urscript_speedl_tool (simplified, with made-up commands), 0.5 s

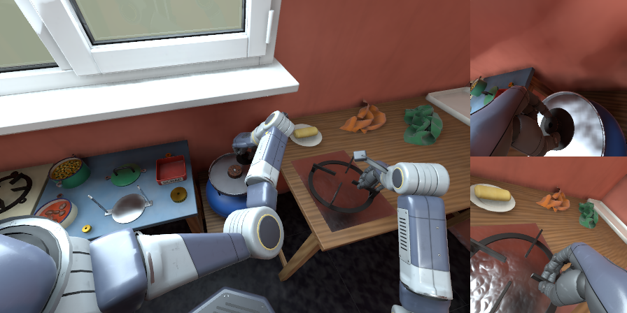R 401 524 339, -8 99 8, 59 -2 81, 0, tips 18 40 124, 21 54 122, 8 55 119, -12 60 122, -23 45 102. L 39 567 506, 0 100 -1, 81 0 -59, 13, tips 15 -28 124, 15 -67 125, 6 -45 63, -10 -42 56, -22 -42 51. Base. Head 13 49. Camera 636, 0 75 66, 100 0 0

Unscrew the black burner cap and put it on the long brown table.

right: speedl(in_tool([0.000, 0.000, 0.000, 0.00, 0.00, 0.00]), a=5)
right: rq_move(255)
right: set_thumb([0.000, 0.000, 0.000])
right: set_index([0.000, 0.000, 0.000])
right: set_middle([0.000, 0.000, 0.000])
right: set_ring([0.000, 0.000, 0.000])
right: set_little([0.000, 0.000, 0.000])
left: speedl(in_tool([0.065, 0.052, 0.000, 0.00, 0.00, 0.70]), a=5)
left: rq_move(255)
left: set_thumb([0.000, 0.000, 0.000])
left: set_index([0.000, 0.000, 0.000])
left: set_middle([0.000, 0.000, 0.000])
left: set_ring([0.000, 0.000, 0.000])
left: set_little([0.000, 0.000, 0.000])
set_base([0.000, 0.000, 0.000])
set_head([0.00, 0.00])
